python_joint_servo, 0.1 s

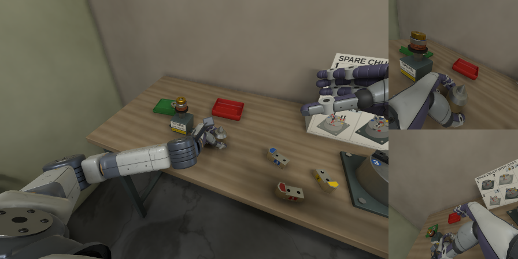R joints 75 42 -33 141 -118 84 -58, 421 -43 1183, 21 88 -42, 97 -22 1, 96, tips 15 -12 123, 21 106 124, 4 106 125, -13 107 122, -28 104 102. L joints 36 46 -53 126 3 -73 130, 570 140 869, 57 -57 -59, -71 -71 0, 68, tips 15 -5 124, 24 -88 126, 6 -89 125, -10 -41 66, -22 -39 59. Torso joints 602. Camera 126 35 1319, 67 31 -68, 42 -91 0
right.servo_j([1.306, 0.734, -0.576, 2.470, -2.065, 1.474, -1.010])
right.gripper.move(0.096)
right.move_thumb(0.015, -0.012, 0.123)
right.move_index(0.021, 0.106, 0.124)
right.move_middle(0.004, 0.106, 0.125)
right.move_ring(-0.013, 0.107, 0.122)
right.move_little(-0.028, 0.104, 0.102)
left.servo_j([0.624, 0.802, -0.931, 2.195, 0.045, -1.269, 2.272])
left.gripper.move(0.068)
left.move_thumb(0.015, -0.005, 0.124)
left.move_index(0.024, -0.088, 0.126)
left.move_middle(0.006, -0.089, 0.125)
left.move_ring(-0.010, -0.041, 0.066)
left.move_little(-0.022, -0.039, 0.059)
torso.move(0.602)

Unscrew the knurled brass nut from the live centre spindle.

left.servo_j([0.625, 0.812, -0.925, 2.207, 0.054, -1.274, 2.271])
left.move_middle(0.006, -0.089, 0.126)
left.move_little(-0.021, -0.039, 0.059)
